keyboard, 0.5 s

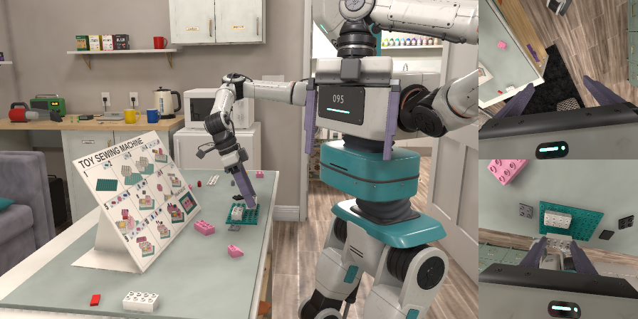R 31 409 1147, 39 92 -2, 8 -1 100, 63. L 195 158 697, -9 98 -18, 90 0 -43, 128. Base. Camera 1303, 0 24 97, 100 2 0

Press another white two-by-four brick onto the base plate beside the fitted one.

R> a4 f20 s7 e1 x10
